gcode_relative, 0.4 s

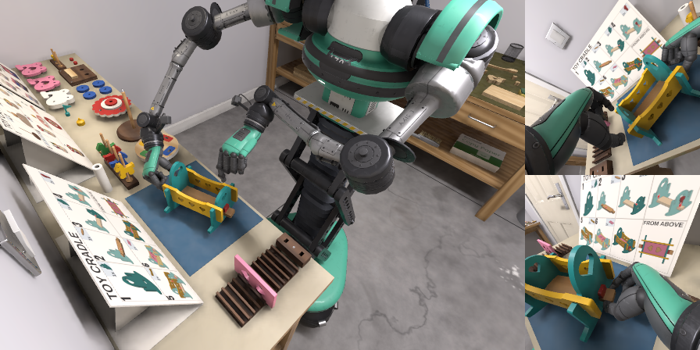R 454 -256 45, -23 67 -70, 95 33 0, 11, tips 15 29 124, 16 65 125, 7 45 62, -10 43 56, -22 42 51. L 352 -95 160, 21 17 -96, -98 -1 -21, 32, tips 15 -14 125, 16 -78 126, 6 -43 74, -10 -40 66, -22 -39 60. Base. Camera 721 341 747, -52 -46 -72, -71 71 6

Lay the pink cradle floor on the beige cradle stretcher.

T1 G91 G1 X0.0 Y0.0 Z0.0 A0.0 B0.0 C0.0 S0.0
T2 G91 G1 X6.5 Y47.4 Z-3.2 A8.3 B-4.2 C-13.4 S24.9
T2 M100 (thumb) 0.0 -5.9 -0.8
T2 M100 (index) -0.5 5.7 -0.8
T2 M100 (middle) -0.5 -1.0 0.2
T2 M100 (ring) 0.1 -0.2 0.1
